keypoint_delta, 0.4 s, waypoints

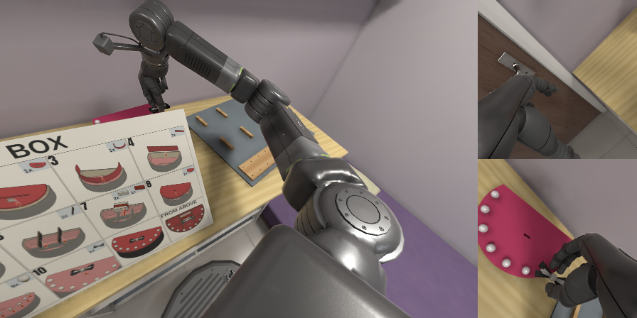R -213 324 456, 17 97 -19, -68 26 69, 20, tips 15 30 125, 24 64 125, 6 65 125, -10 41 59, -22 41 54. L -672 174 32, 1 100 -1, 34 -1 -94, 96, tips 15 13 123, 23 -104 125, 6 -106 126, -10 -40 66, -21 -39 59. Base. Head -47 43. Camera 455, 11 77 63, 99 -15 0

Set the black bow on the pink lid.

R454502492488504510509496490t501505499i500497499m500499499r500500500l500500500 L500500500t500500500i500498500m500500500l500500500 B500500500
